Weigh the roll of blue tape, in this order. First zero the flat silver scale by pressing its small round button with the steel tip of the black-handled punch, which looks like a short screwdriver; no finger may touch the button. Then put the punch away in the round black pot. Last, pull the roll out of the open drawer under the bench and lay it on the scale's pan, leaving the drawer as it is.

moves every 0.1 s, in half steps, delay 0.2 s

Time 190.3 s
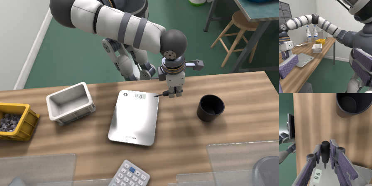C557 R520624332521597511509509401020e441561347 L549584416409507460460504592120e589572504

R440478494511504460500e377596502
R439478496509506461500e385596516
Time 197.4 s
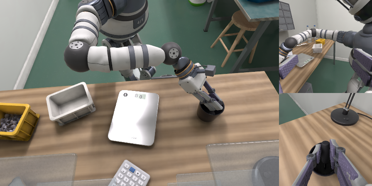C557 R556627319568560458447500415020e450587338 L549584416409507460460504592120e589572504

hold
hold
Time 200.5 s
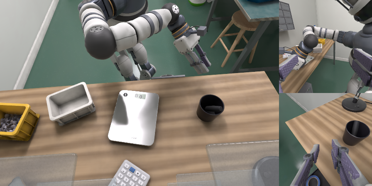C557 R554626362557568453436500423030e474579345 L549584416409507460460504592120e589572504

R497592582506506506500
R496598572506504504500
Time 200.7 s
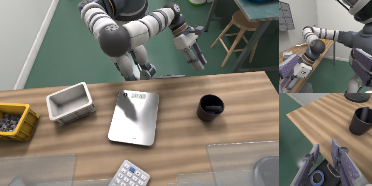C557 R554632369554570452434500425030e478580347 L549584416409507460460504592120e589572504

R495600568503502503500
R494606561503500503500
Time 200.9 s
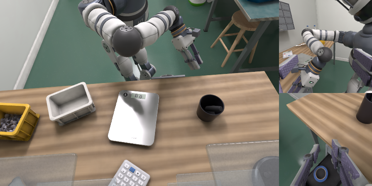C557 R553643379551572453432500427030e490588352 L549584416409507460460504592120e589572504

R495606557
R493608551505498502500
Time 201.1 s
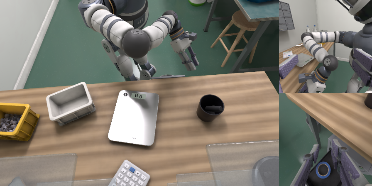C557 R553653386550573453431500427030e495594356 L549584416409507460460504592120e589572504

R490610550505494502500
R490614548505490502500
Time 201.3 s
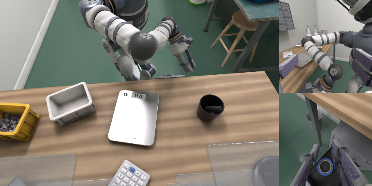C557 R553664391549573453431500427030e499602360 L549584416409507460460504592120e589572504

R488614545503486503500
R486614537503482503500
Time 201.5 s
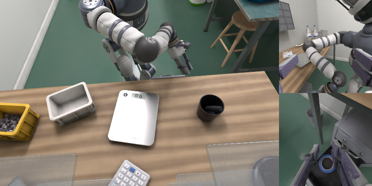C557 R552675396549574455432500426030e501609364 L549584416409507460460504592120e589572504

R484614531504476505500
R482618526504470505500
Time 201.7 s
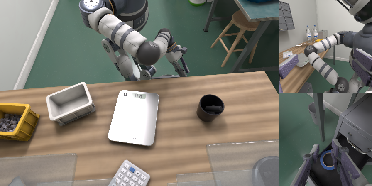C557 R551683399550575457435500424030e501613366 L549584416409507460460504592120e589572504

R481618518504466505500
R484618510502468506500
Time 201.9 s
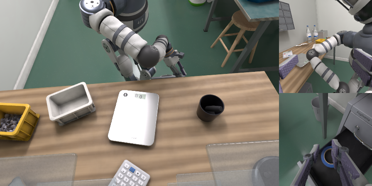C557 R549697403553576463442500418030e500622369 L549584416409507460460504592120e589572504

R491612503502472506500
R500596500501480504500
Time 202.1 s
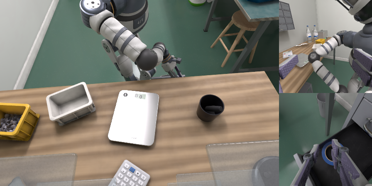C557 R547709405556577470452500412030e498627370 L549584416409507460460504592120e589572505

R504574494501488504500
R502542495
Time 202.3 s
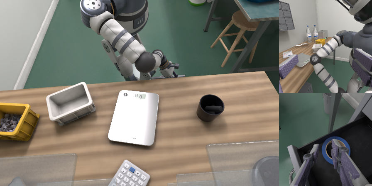C557 R547717406556578473458499409030e497630371 L549584416409507460460504592120e589572505

hold
hold
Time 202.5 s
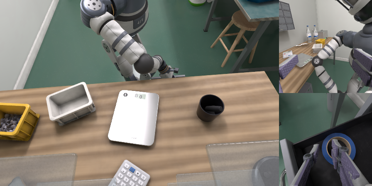C557 R547725405557579476462499408030e496634373 L549584416409507460460504592120e589572505

R501500497
hold
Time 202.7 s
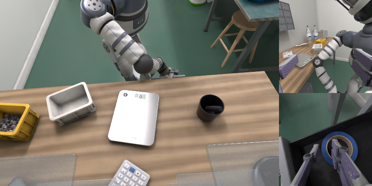C557 R547727405557579477463499407030e495635374 L549584416409507460460504592120e589572504

hold
R513518495502504499518
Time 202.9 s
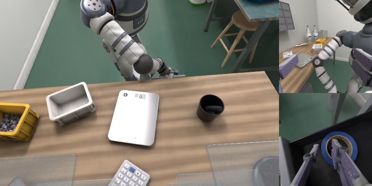C557 R547727405556579477463499407030e495635374 L549584416409507460460504592120e589572504

R524534491502508499500
R524544491501508502500
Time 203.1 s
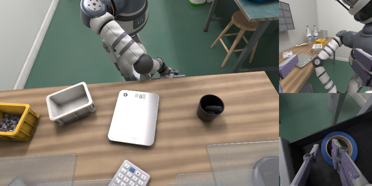C557 R548727405556579477462499407030e495635374 L549584416409507460460504592120e589572504

R517538494
R509532495500502500500
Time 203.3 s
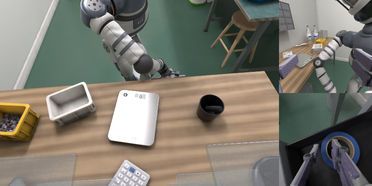C557 R550732404556579475459500409030e495638378 L549584416409507460460504592120e589572504

R503524497
hold
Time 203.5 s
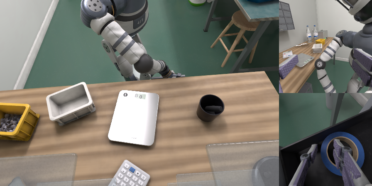C557 R552734403555580475459500409047e495639379 L549584416409507460460504592120e589572504

hold
R500500500
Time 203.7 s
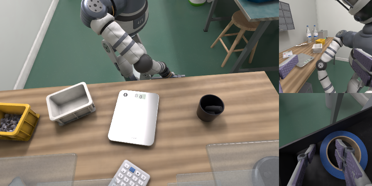C557 R552737403555579474458500409048e494641381 L549584416409507460460504592120e589572504

hold
hold
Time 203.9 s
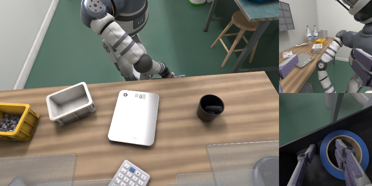C557 R552738403555579475458500409048e494641381 L549584416409507460460504592120e589572504

R500500500500500500460
R500500500500500500460
R500500500500500500460
hold
R500500500500500500460
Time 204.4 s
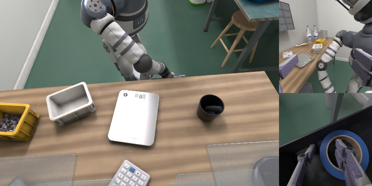C557 R552738403555579475458500409047e494641381 L549584416409507460460504592120e589572504

R500500500500500500469
hold
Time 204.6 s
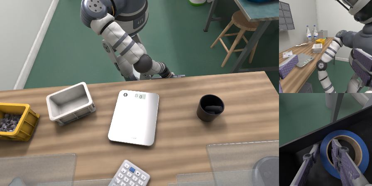C557 R552738403555579475458500409022e494641381 L549584416409507460460504592120e589572504

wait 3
R499474503e511478490
R495444504
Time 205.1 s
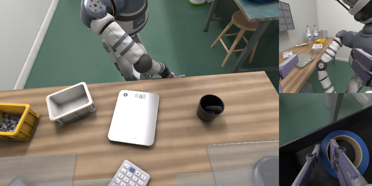C557 R552738403555579475458500409022e494641381 L549584416409507460460504592120e589572504

R489412510500504500500
R481396513500508500500
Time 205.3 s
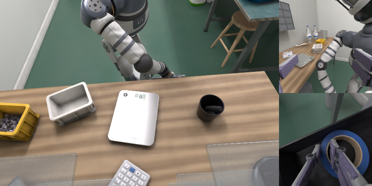C557 R552733403555579475458500409022e496638378 L549583416409507460460504592120e589572504

R483384506498516501500
R488380496498522501500
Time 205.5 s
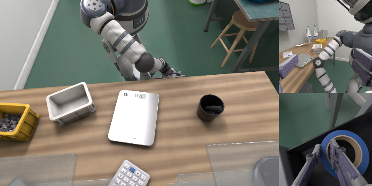C557 R550723405555580474456501410022e497632374 L549584416409507460460504592120e589572504

R493380486498530501500
R495380480497534499500e514442480
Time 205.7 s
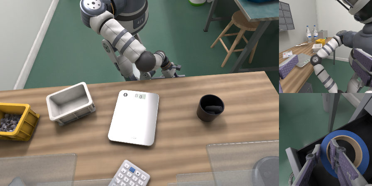C557 R548711405552580470450500413022e498626370 L549584416409507460460504592120e589572504

R496378476497538499500e514442485
R496382476498538501500e512444487
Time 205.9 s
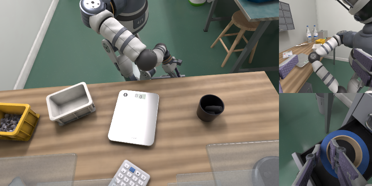C557 R548699403549579464441500420022e499621368 L549584416409507460460504592120e589572504

R496380476498536501500
R496378476498534501500
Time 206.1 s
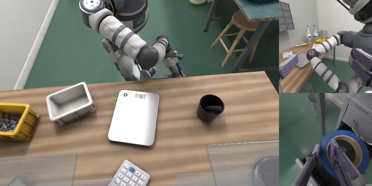C557 R547691401546579460433500425022e500618367 L549583416409507460460504592120e589572504

R494378479498532501500e513430493
R493380481500530500500e515402501
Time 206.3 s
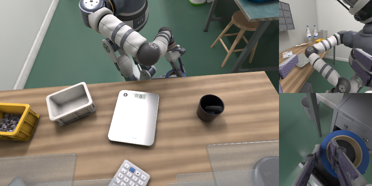C557 R547676398539580454423500436022e501610365 L549584416409507460460504592120e589572504

R492378484498526501500e513376506
R489378481498524501500e501360508
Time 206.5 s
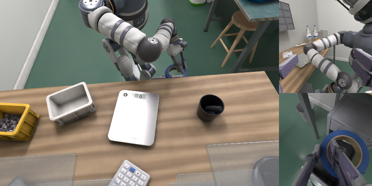C557 R546665396534580450417500444022e502602364 L549584416409507460460504592120e589572504

R478386469501522502500e480358503
R467394456501520502500e457376488
